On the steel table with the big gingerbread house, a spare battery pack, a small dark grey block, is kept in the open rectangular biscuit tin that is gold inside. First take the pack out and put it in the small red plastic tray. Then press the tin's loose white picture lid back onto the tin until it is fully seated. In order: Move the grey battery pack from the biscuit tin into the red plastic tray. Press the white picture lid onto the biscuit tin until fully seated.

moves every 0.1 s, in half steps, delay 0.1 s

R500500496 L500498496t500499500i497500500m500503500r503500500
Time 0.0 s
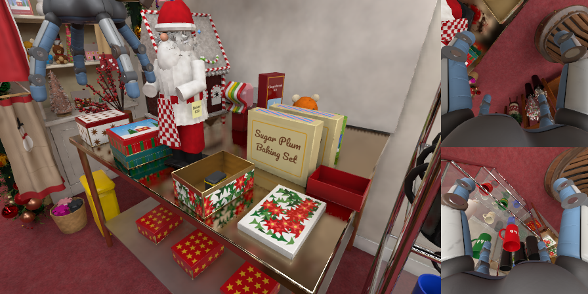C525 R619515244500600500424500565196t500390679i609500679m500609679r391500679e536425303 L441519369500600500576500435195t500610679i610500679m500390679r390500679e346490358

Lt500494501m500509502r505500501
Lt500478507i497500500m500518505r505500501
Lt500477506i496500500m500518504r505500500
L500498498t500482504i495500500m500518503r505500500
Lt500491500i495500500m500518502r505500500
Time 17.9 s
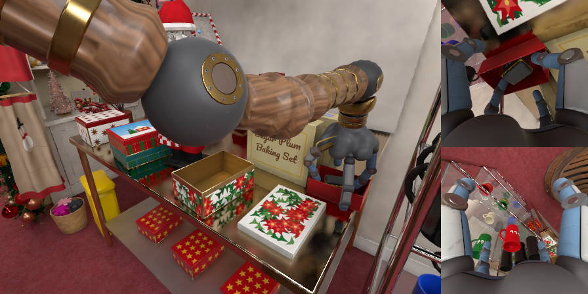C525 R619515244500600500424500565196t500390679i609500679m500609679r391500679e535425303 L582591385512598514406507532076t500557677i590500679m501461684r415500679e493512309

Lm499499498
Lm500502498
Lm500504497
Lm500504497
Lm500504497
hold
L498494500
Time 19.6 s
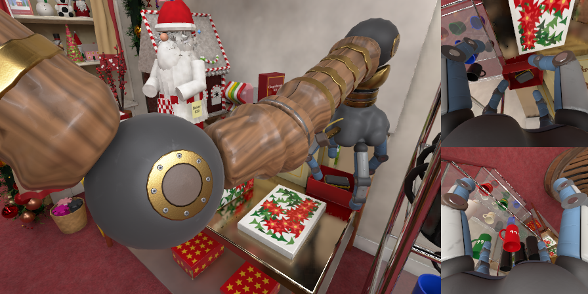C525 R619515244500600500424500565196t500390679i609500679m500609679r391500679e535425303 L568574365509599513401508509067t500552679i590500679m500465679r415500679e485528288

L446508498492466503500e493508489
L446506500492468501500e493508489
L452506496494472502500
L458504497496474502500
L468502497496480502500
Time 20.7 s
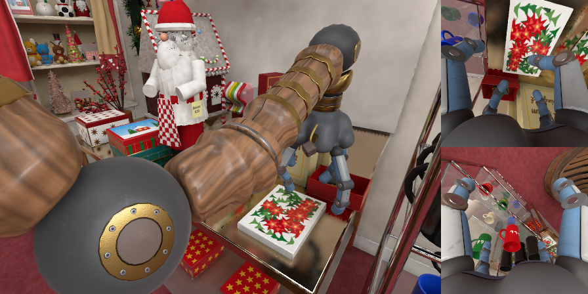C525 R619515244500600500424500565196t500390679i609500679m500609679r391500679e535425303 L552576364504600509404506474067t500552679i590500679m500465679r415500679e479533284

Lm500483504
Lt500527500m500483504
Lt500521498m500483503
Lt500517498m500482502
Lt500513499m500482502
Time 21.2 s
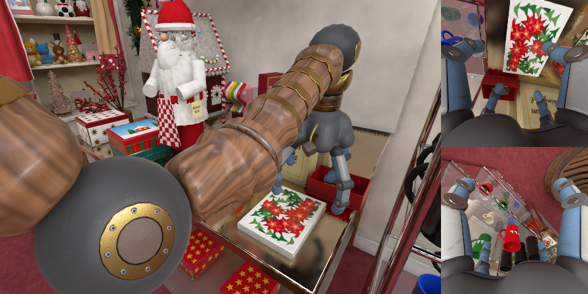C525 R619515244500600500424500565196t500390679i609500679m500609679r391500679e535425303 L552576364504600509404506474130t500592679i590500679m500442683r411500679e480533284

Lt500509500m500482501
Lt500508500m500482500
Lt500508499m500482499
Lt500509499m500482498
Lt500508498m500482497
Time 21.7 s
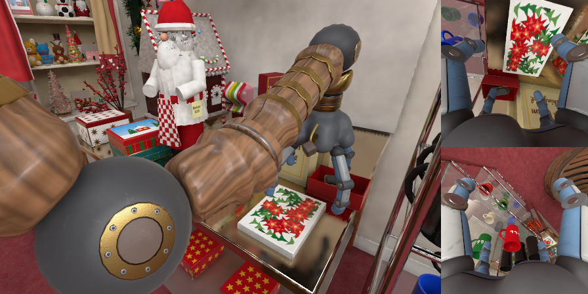C525 R619515244500600500424500565196t500390679i609500679m500609679r391500679e535425303 L552576364504600509404506474173t500607678i590500679m500414683r411500679e480533284

Lt500508498m500482496
L496500500500498500500t500508498m500482495
L490504499498488500500t500507498m500482494
L482508499496480500500t500507498m500484494
L476512498494472500500t500505498m500487495
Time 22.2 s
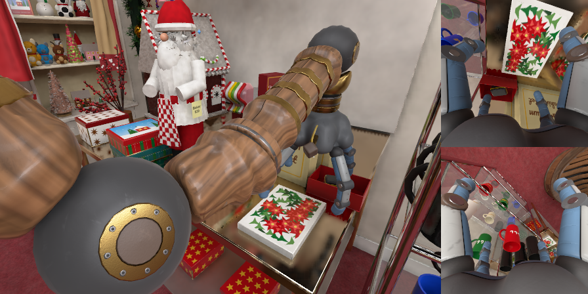C525 R619515244500600500424500565196t500390679i609500679m500609679r391500679e535425303 L550577364503600508406506466195t500620674i590500679m500387676r411500679e479533284

L472514500494468502500m500491496
L470516500494466502500t500500499m500495498
L470516500494466502500t500499500
L470516498494466502500t500498500
L470516498496466502500
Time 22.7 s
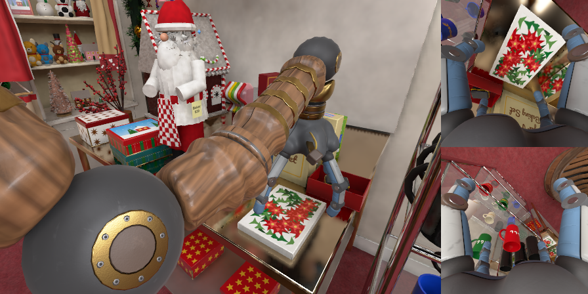C525 R619515244500600500424500565196t500390679i609500679m500609679r391500679e535425303 L543582363501600503422502438195t500621673i590500679m500378672r411500679e478534282

L474520498496470500500e500498494
L480522498496476500500e502498496
L486530499498484500500e500502502
L490540501498492502500
L494544500
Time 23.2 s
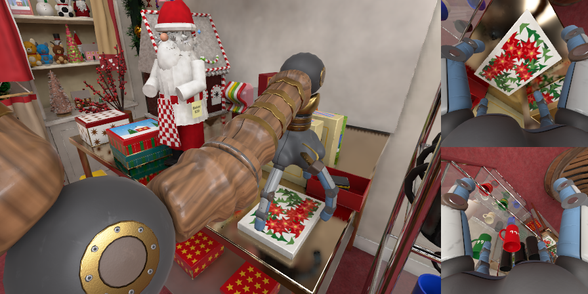C525 R619515244500600500424500565196t500390679i609500679m500609679r391500679e535425303 L538590363500600500435499424195t500620673i590500679m500378672r411500679e476535281

L496542500
L496536500
L496528500
L496514500
hold
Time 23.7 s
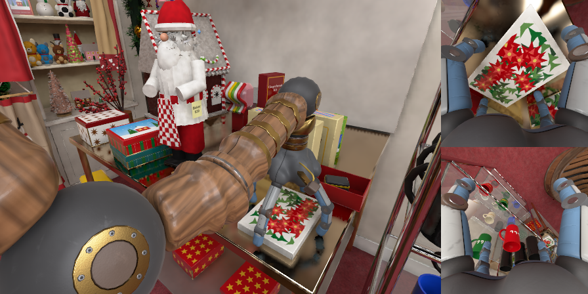C525 R619515244500600500424500565196t500390679i609500679m500609679r391500679e535425303 L538598363499600499435499424195t500620673i590500679m500378672r411500679e474537281

hold
Lt500489505i489500500m500508504r513500500
Lt500489506i487500501m500515507
Li488500500m500514506r512500500
Li493500499
Lt500498501i492500499m500507502r504500500
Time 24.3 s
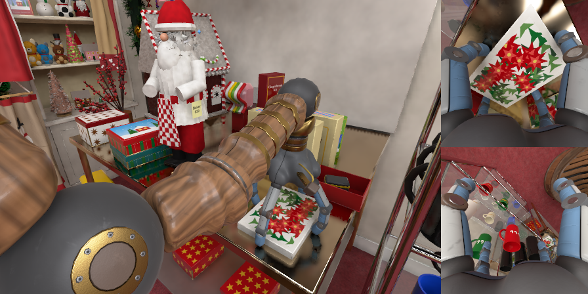C525 R619515244500600500424500565196t500390679i609500679m500609679r391500679e535425303 L538598363499600499435499424195t500611678i579500679m500389678r423500679e474537281

Lt500499501i490500499m500510503r506500500
L498500500t500498502i487500499m501512503r509499500
Lt500496503i485499499m501514504r511499500
Lt500496502i483498499m502515504r513498500
Lt500500501i483497499m503516505r515497500
hold
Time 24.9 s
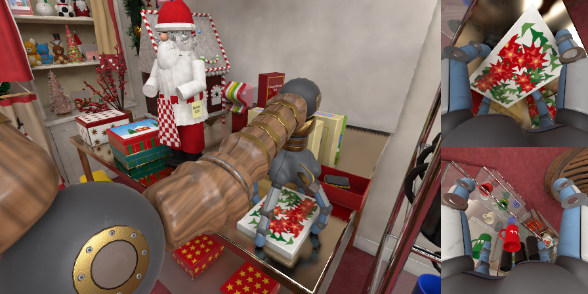C525 R619515244500600500424500565196t500390679i609500679m500609679r391500679e535425303 L538598363499600499435499424195t500614679i578501679m500392678r423501679e474537281

hold
L494470500t500498498i495497500m499502501r503498499
L492438503500500498500t500504495i492495500r505497499
L489412507t500504495i490493501m499504502r507497499e522482502
L483404511t500500498i487493500m500507502r510497499e528478506
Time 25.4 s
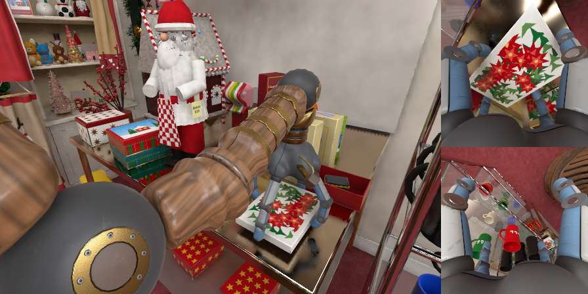C525 R619515244500600500424500565196t500390679i609500679m500609679r391500679e535425303 L537587364500600500435500424195t500617675i578499679m499389678r422500678e476536281

L464412521500504500500t500495503i485495500m501510504r513497500e519484516
L445430536500508500500t500494504i483497499m503514504r515497500
L434458543500512500500
L434482543500512502500
L447494534500508502500
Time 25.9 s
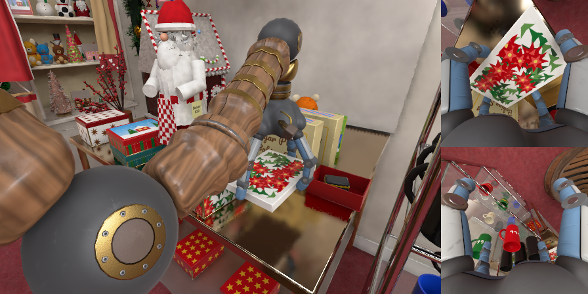C525 R619515244500600500424500565196t500390679i609500679m500609679r391500679e535425303 L525572371501600500430501428195t500612678i577500679m500390678r423500679e475536286

L462496523500506500500t500500501i495501499m500504501r504501500
L477498514t500496503i493501499m501506502r506501500
L490498505t500494504i492501499m501509503r508501500
L496498500t500496503i489499499m501511504r510499500
Lt500501500i487499499m501513504r513499500
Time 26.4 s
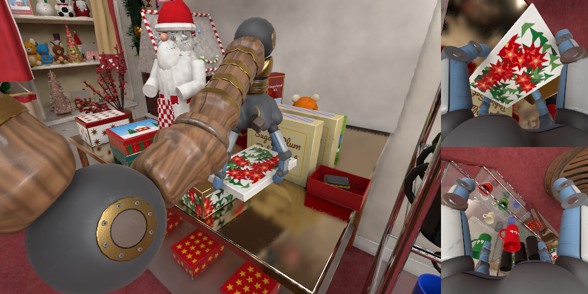C525 R619515244500600500424500565196t500390679i609500679m500609679r391500679e535425303 L518572376500600500428501431195t500613679i578501679m500391678r423501679e473537289

Lt500504498i484498499m501514504r515498499
hold
Lt500496500i496497501m500501501r503498500
Li494495501r504497500
Li491493501m499501501r506495500
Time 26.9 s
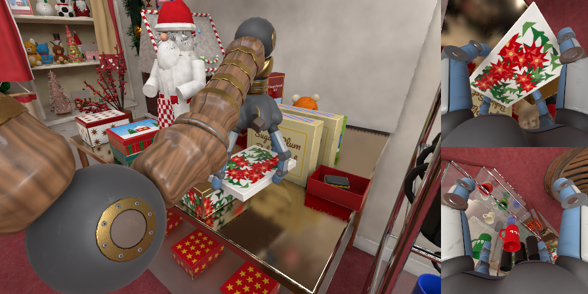C525 R619515244500600500424500565196t500390679i609500679m500609679r391500679e535425303 L518572376500600500428500431195t500614678i578501679m500391678r423501679e473537288

L500500500i487494499m499505501r509496499
Lt500502500i486496499m499509502r511497499
Lt500501500i485498499m501510503r512498499
hold
hold
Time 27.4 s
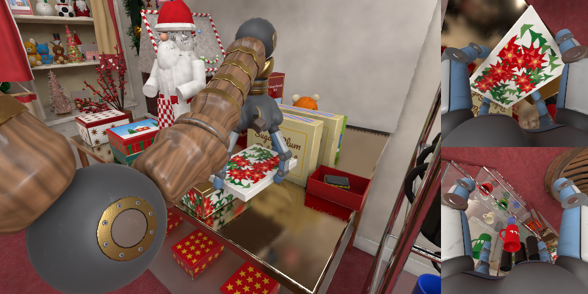C525 R619515244500600500424500565196t500390679i609500679m500609679r391500679e535425303 L518572376500600500428500431195t500613678i577499679m499389678r422499679e473537289

L471498514502500500500
L445498530504500500500
L427500540506500502500e481512517
L420498544506500502500e480510519
L424500542506500502500e478510520
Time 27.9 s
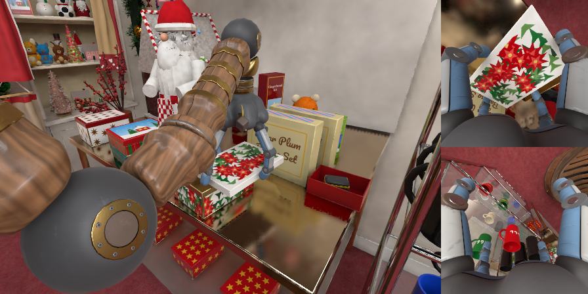C525 R619515244500600500424500565196t500390679i609500679m500609679r391500679e535425303 L506572383499600504428502431195t500613678i577499679m499389678r422499679e468540291

L437502535506500502500e480510519
L458512523e485508511
L477520512502500500500
L492522503
L496518500
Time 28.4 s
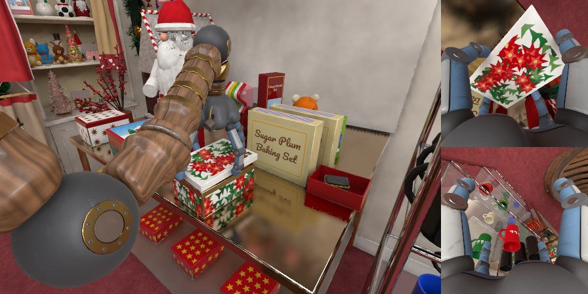C525 R619515244500600500424500565196t500390679i609500679m500609679r391500679e535425303 L494575390498600507427503431195t500613678i577499679m499389678r422499679e463542293

L498512502
L500506504
L500502506
L499498508
L497500508498500500500
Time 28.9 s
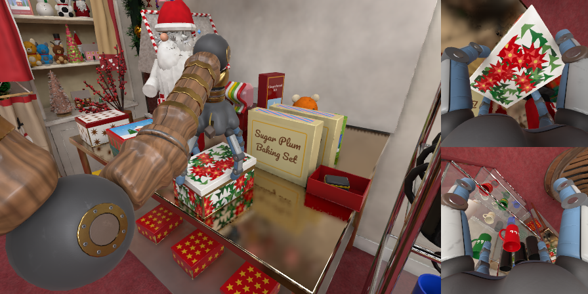C525 R619515244500600500424500565196t500390679i609500679m500609679r391500679e535425303 L494578391498600507427503431195t500613678i577499679m499390678r422499679e463542294

L498504506494500500500
L500506504492500499500
L500508504492500497500
L498510502494500498500
L498510500496500500500
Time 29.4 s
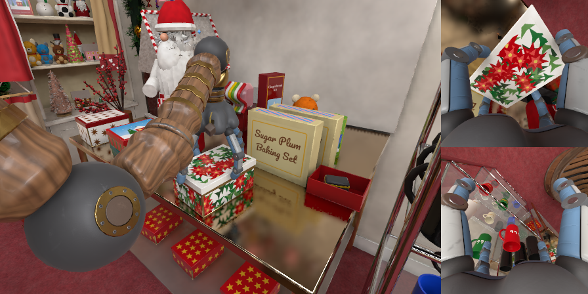C525 R619515244500600500424500565196t500390679i609500679m500609679r391500679e535425303 L494580393499600501427500431195t500613678i577499679m499390678r422499679e465540297

L498506498498500500500
L498504498
hold
hold
Lt500509495i510500500m500493496r494500500
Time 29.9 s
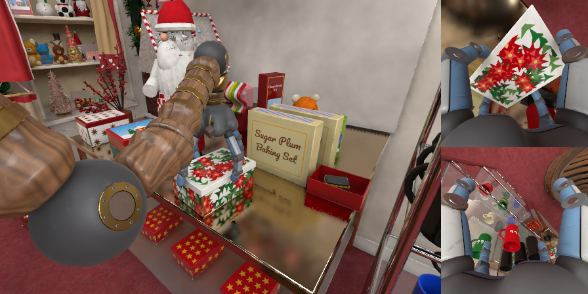C525 R619515244500600500424500565196t500390679i609500679m500609679r391500679e535425303 L494581393499600499427499431195t500613678i577499679m499390678r422499678e465540298

Lt500510495i514500499m500487494r489500500
Li518500498m500487493r487500499
Lt500503498i507501499m500494497r494500500
Li498501500m500502501r501501500
Li493501501m500505503r504501501
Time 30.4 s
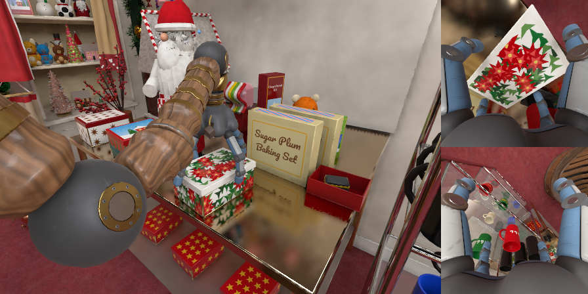C525 R619515244500600500424500565196t500390679i609500679m500609679r391500679e535425303 L494582393499600499427499431195t500623673i589500678m499379673r413499678e465540298

Lt500498501
Lt500498501
Lm501501501
Lt500499500i499500500
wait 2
L498482498
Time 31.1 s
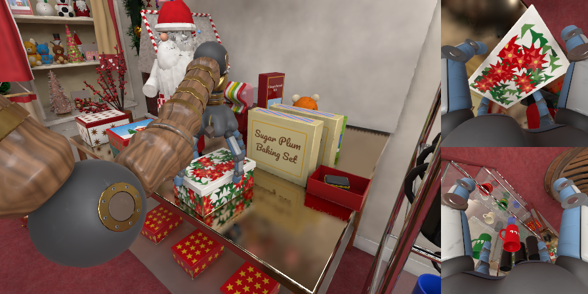C525 R619515244500600500424500565196t500390679i609500679m500609679r391500679e535425303 L494582393499600499427499431195t500620674i585500679m500382675r415500679e465540298

L498466498500500498500
L498464500
L496474502
hold
L498496500
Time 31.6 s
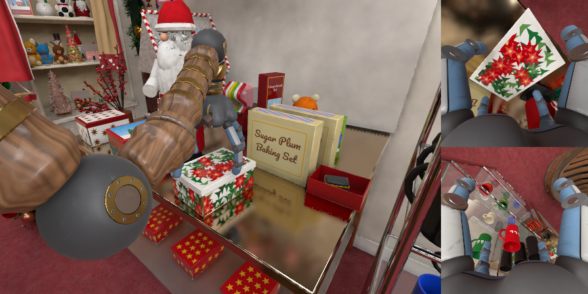C525 R619515244500600500424500565196t500390679i609500679m500609679r391500679e535425303 L494575393500600499427500431195t500620674i585500679m500382675r415500679e467539299

hold
hold
Lt500486505i483500500m500510503r518500500
Lm500512504
Lt500488504i483500500m500511504r517500500
Lt500492502i486500500m500509502r514500500
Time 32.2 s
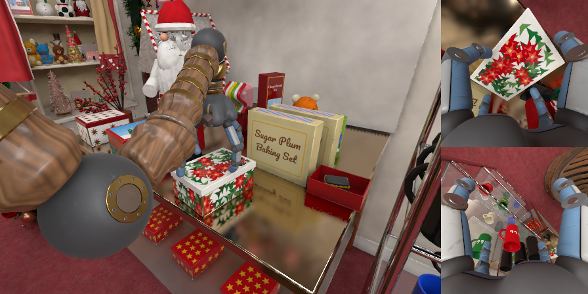C525 R619515244500600500424500565196t500390679i609500679m500609679r391500679e535425303 L494575393500600499427500431192t500606679i567500679m500394679r433500679e467539299

Lt500493501i487500500m500507501r513500500
Lt500491501i487500500m500506501r512500500
Lt500490500m500506500
Lt500488500m500506500
Lm500505500
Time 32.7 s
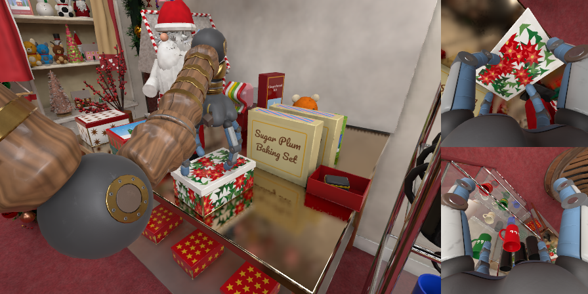C525 R619515244500600500424500565196t500390679i609500679m500609679r391500679e535425303 L494575393500600499427499431168t500592680i553500679m500404680r447500679e467539299

Lm500506500
Lm500506500
hold
Lm500504500
L498506500
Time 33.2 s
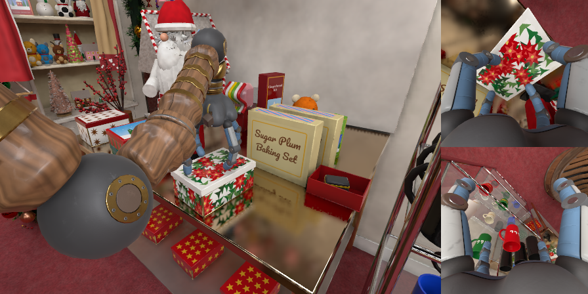C525 R619515244500600500424500565196t500390679i609500679m500609679r391500679e535425303 L494575393500600499427500431156t500587680i552500679m500412680r447500679e467539299

L498514500502500498500
L498516498
L498516498
L498520498m500500499r501501500
L498526500r502501500
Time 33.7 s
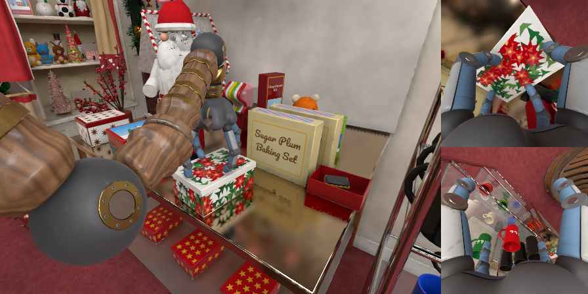C525 R619515244500600500424500565196t500390679i609500679m500609679r391500679e535425303 L494577393501600501427501431155t500587680i552500678m500413679r446500678e465540298

L498530500t500500499r503501500
L496532500t500503499i501500502r505501501
L496534500t500505499i500500503r507500502e498504494
L496536500t500507499i498499502
hold
